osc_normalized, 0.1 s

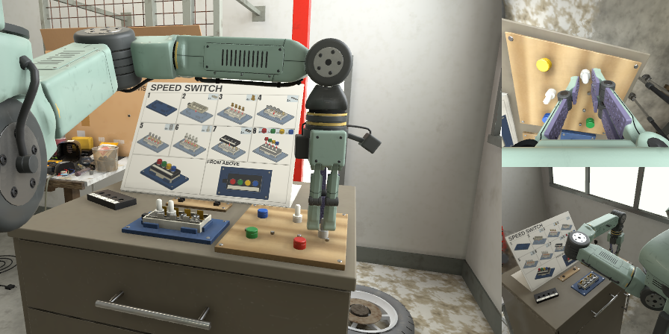R 640 -198 37, 0 0 -100, -93 -37 0, 19. Base. Camera 81 -338 246, 88 42 -22, 44 -90 1

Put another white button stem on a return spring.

[0.000, 0.000, 0.000, 0.000, 0.000, 0.000, 0.86, 0.000, 0.000, 0.000]
